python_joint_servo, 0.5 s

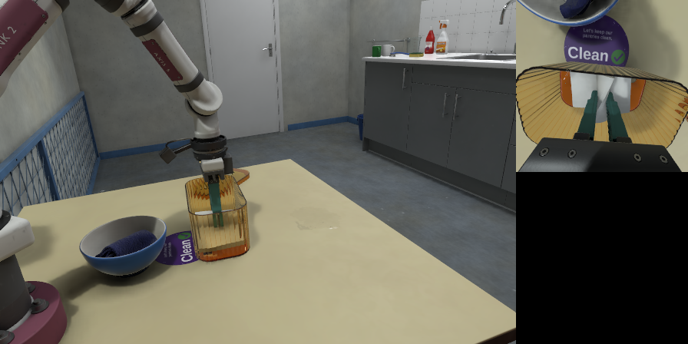R joints 21 40 107 -10 39 19, 367 -139 791, -1 0 -100, 76 65 0, 15. Camera -179 -524 1134, 83 43 -35, 44 -90 -7
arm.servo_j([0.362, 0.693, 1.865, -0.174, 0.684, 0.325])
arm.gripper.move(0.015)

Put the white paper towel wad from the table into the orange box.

arm.servo_j([0.362, 0.708, 1.868, -0.166, 0.660, 0.343])
arm.gripper.move(0.055)
